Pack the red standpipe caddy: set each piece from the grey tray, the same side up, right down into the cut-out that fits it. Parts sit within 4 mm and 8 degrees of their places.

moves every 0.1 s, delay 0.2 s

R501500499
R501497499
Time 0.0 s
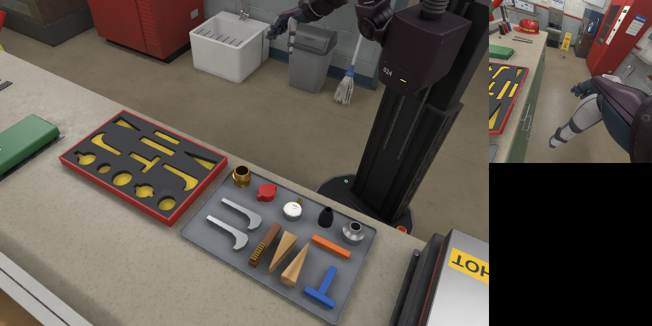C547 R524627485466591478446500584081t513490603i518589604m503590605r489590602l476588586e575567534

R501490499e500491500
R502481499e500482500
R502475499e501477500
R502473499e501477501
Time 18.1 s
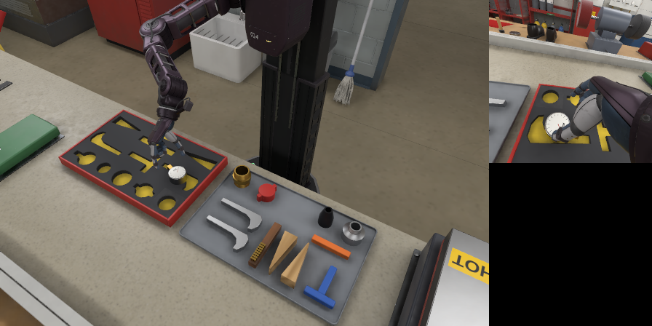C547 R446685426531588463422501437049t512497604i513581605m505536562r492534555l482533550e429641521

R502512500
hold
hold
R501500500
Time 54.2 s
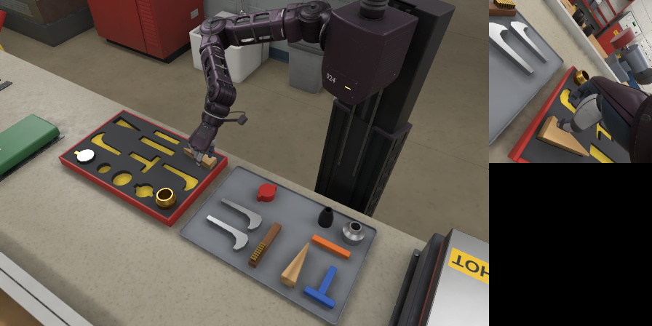C547 R471692430495600502446499416022t513515605i513563606m505537560r492534554l482533548e477637515

R520500450490499485500l500500502
R520501450490499485500
R520503450490500484500
R520507450490500484500
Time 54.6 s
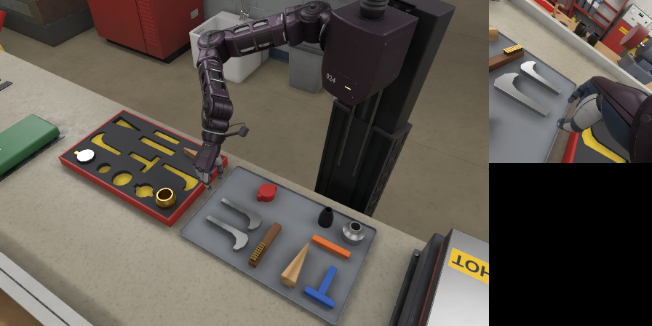C547 R478692411515598491446500416022t513516605i513563606m505537562r492534556l482533549e477641500

R519512454491500486500i500499500e513516465
R515519464493500489500e513516472
R510524476495500493500e513516480
R505522488497500497500e510514489
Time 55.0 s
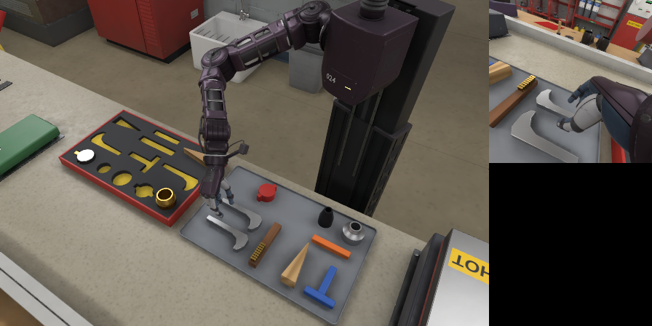C547 R488694388539589477447501415022t513516605i513563606m505537562r492534556l482533550e481647485

R502514496e505508496
R501507500499501500500e502505500
R501502501e500501501
hold
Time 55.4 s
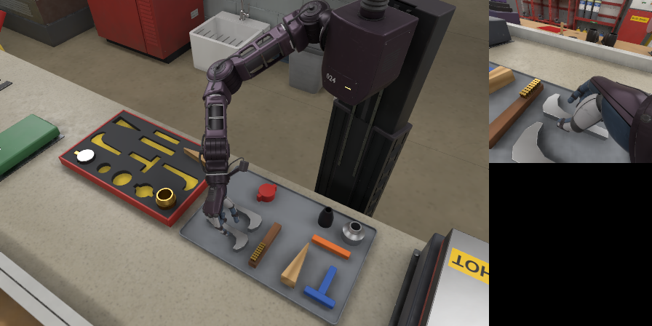C547 R490702381545585473448501415021t513516605i513563606m505537562r492534556l482533550e485652479

hold
hold
R502505500t500507500i500494500
R502510501
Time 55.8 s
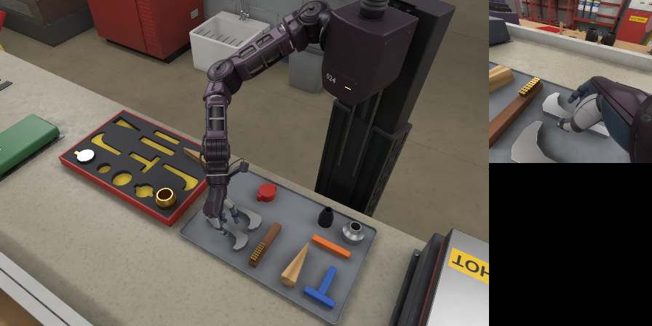C547 R490703381545585472447500415021t513516605i513563606m505537562r492534556l482533550e485653480

R502511501i500494500
R501508500t500506500i500494500
R501505500t500505500i500494500
Rt500506500i500494500
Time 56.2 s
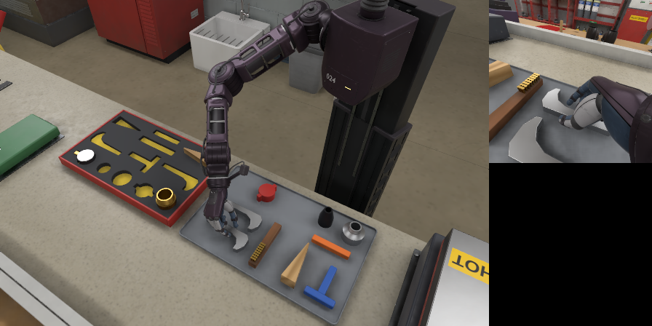C547 R491706382545585472447500415012t513522605i513557606m505537562r492534556l482533550e485654480

Rt500501499i501493499
Rt500504499i501496499
Rt500509497i501492497m500500498r500500498l501500499
Ri500493498m500500497l501500498
Rr500500497
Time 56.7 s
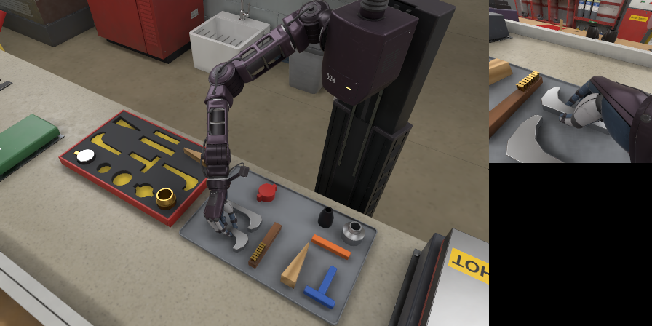C547 R491707382545585472447500415007t513525605i513552606m505537562r492534556l482533550e486655479

R501496500i501494498m500500497l500500498
R501490499i501493498r500500498l500500498
R498480503500500501500
R492468511m500500498r499500498l500501498
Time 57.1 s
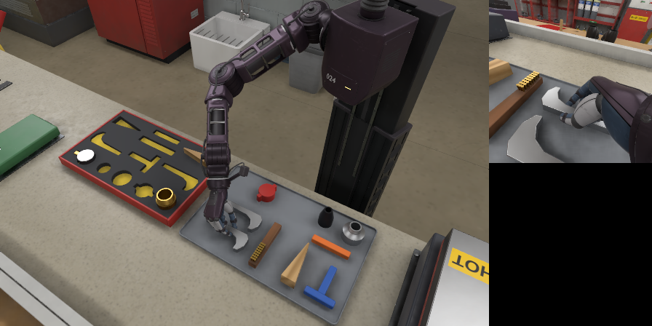C547 R491707382545585472447500415005t512526604i513552606m505537559r492534553l482533548e486655479

R483464523499500502500
R475473535498500503500
R468484542498500504500t501507499m500500499r500501499
R465492545498499504500e491488543
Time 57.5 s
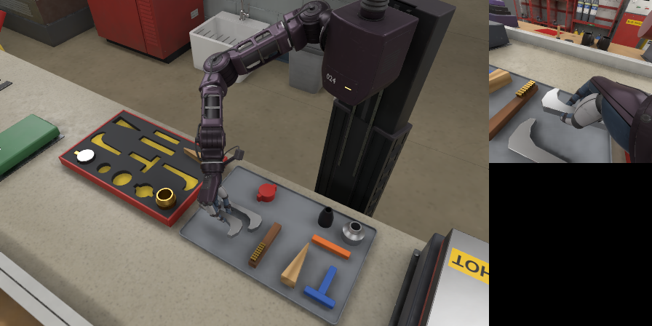C547 R485695388542586471447498415005t512526604i513552606m506537557r491534551l482534546e481650485

R465497546498499504500e494488542
R466498546498500504500
R466499545498500504500
R465499545499500504500
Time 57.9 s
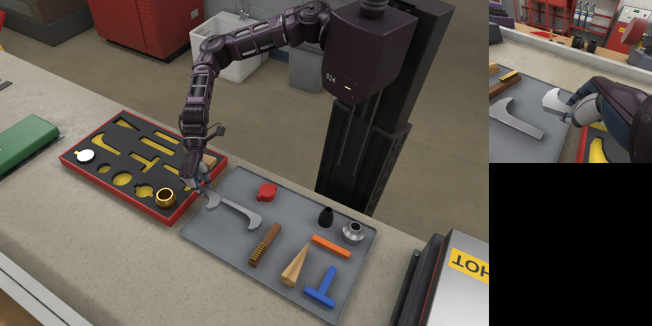C547 R470692407537587469447493415006t512526605i513552606m506537556r492535550l482534545e478645503

R467502542499500504500
R474506535499499504500
R482510524499499503500
R492511511
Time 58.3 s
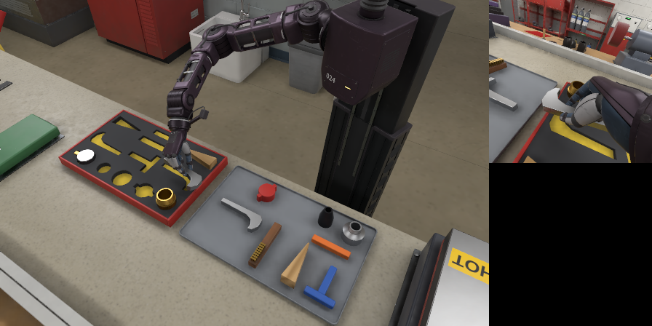C547 R456693424533589467448488416006t512526605i513552606m506537556r492535550l482534545e479643518

R499508502
hold
hold
R502499500
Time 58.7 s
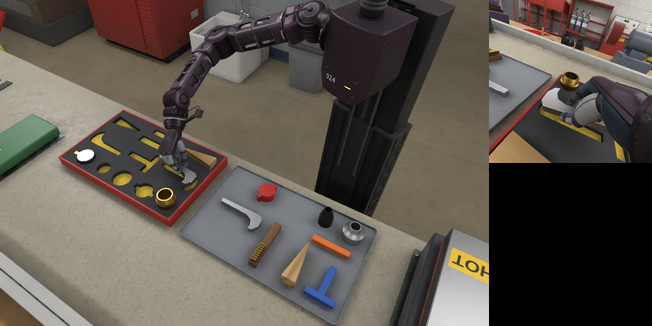C547 R453697429531589467449487415006t512526605i513552606m506537556r492535550l482534545e480646521

hold
hold
R501500500499501500500
R501501500497501497500
R502504501495500495500
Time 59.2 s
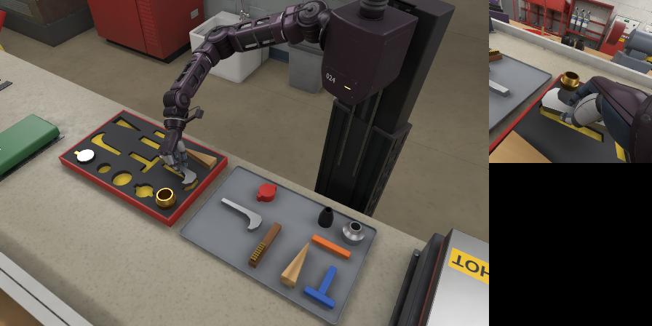C547 R453697429531589467449487415006t512526605i513552606m506537556r492535550l482534545e480646521

R502505501495500495500
R501505500
R502504500
R505503500
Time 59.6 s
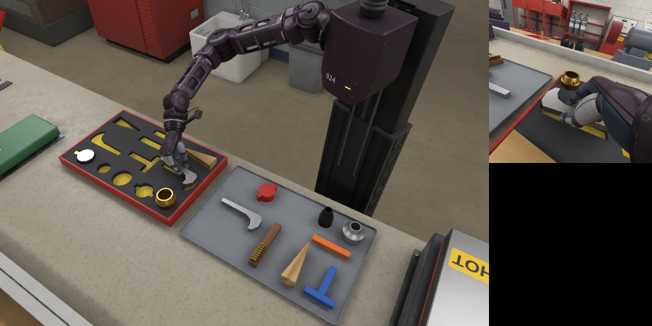C547 R453699429536585462447485416006t512526605i513552606m506537556r492535550l482534545e482649521

R505502501501500498500
R502502500502500496500
R500502499503500493500
R499503498504500491500
